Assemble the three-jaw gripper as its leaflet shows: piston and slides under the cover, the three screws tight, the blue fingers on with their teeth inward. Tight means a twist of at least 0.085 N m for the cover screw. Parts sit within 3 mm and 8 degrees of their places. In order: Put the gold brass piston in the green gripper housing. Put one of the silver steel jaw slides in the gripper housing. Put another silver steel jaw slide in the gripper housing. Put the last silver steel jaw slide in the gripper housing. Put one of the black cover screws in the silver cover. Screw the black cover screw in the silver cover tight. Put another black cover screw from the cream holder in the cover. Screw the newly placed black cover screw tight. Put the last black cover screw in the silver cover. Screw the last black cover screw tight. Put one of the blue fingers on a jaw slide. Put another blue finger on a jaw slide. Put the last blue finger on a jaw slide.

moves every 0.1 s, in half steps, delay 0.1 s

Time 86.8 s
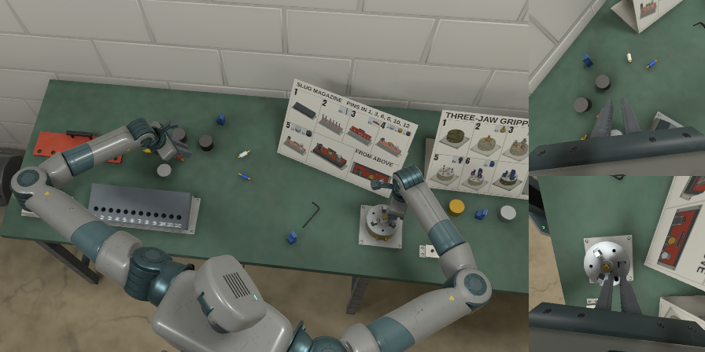C564 R582941421501600500514500599015e610869340 L413933478536591522553500415019e324854411

R501498498500366500500
R501498496499366502500
R501498496497374501500
R501498496498414499500
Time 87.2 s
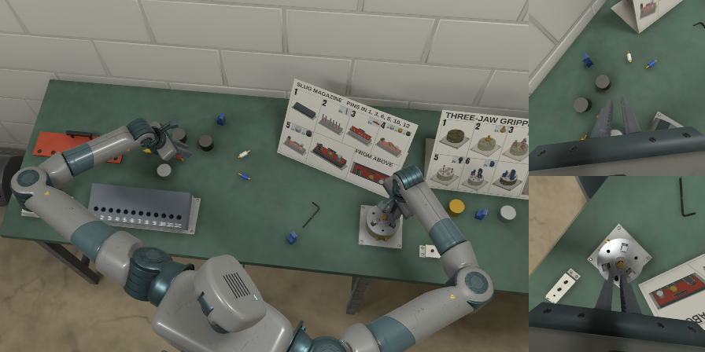C564 R582941421500600500437500578015e610867341 L413933478536591522553500415019e324854411

R501498498500456500500
hold
hold
hold
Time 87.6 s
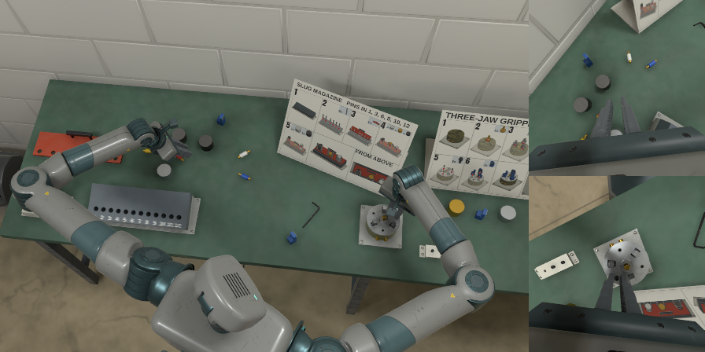C564 R582941421500600500423500564015e610866341 L413933478536591522553500415019e324854411

R501500496500548500485
R501500496500594500500
R501498498501624498500
R501498498501630498500e497508503
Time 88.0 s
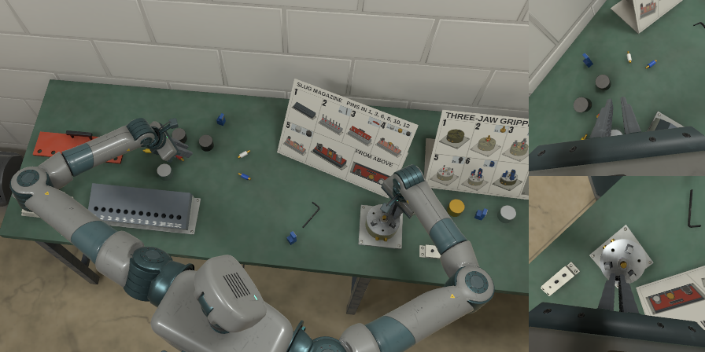C564 R582941421501600499459501591009e610868341 L413933478536591522553500415019e324854411

R501498498503632499500
R501498498502634501500
R501498498502634501500
R500498500503632499500
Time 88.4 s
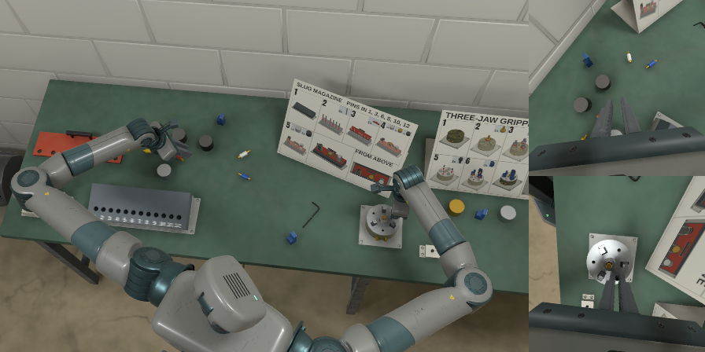C564 R582941421500600499539501592009e610870341 L413933478536591522553500415019e324855411

R500498500503632499500
R500498500503632499500
R500498500503634499500
R500498500503634499500
